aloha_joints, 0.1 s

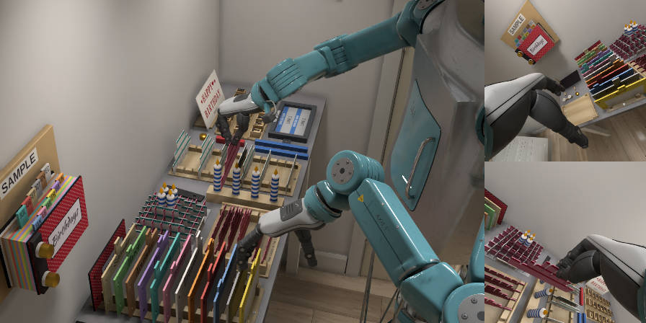R joints 45 37 -57 116 14 -102 77, 475 -213 223, 6 -7 -100, 91 -41 9, 0, tips 14 40 125, 23 50 126, 7 54 125. L joints 40 59 -48 139 35 -89 64, 390 230 267, 0 0 -100, -100 0 0, 96, tips 15 12 123, 21 -106 124, 4 -106 125. Torso joints 436. Base. Camera 480 1007 1016, -2 -82 -57, -100 0 3
[0.699, 1.024, -0.841, 2.422, 0.613, -1.546, 1.116, 1.00, 0.015, 0.012, 0.123, 0.021, -0.106, 0.124, 0.004, -0.106, 0.125, 0.787, 0.650, -0.998, 2.033, 0.239, -1.775, 1.349, 0.00, 0.014, 0.040, 0.125, 0.023, 0.050, 0.126, 0.007, 0.054, 0.125, 0.436, 0.000, 0.000, 0.000]

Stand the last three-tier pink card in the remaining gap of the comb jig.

[0.697, 1.026, -0.841, 2.422, 0.611, -1.543, 1.116, 1.00, 0.015, 0.012, 0.123, 0.021, -0.106, 0.124, 0.004, -0.106, 0.125, 0.801, 0.518, -1.084, 2.058, 0.167, -1.917, 1.416, 0.00, 0.016, 0.051, 0.120, 0.023, 0.049, 0.124, 0.006, 0.050, 0.123, 0.436, 0.000, 0.000, 0.000]
